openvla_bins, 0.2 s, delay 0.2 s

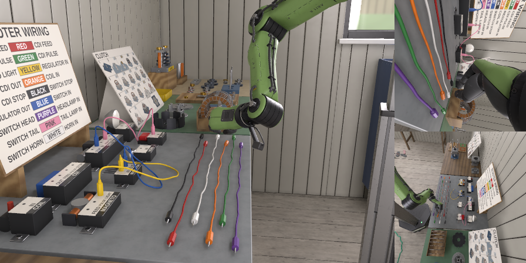R 74 -1 1103, 6 26 96, -98 -16 11, 0, tips 15 37 124, 17 57 125, 6 43 68, -10 41 61. Base. Camera 358, 0 -96 -28

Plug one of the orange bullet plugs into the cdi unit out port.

129 130 129 127 128 128 26 128 128 128 128 128 128 128 128 129 128 128 128 128 128 128
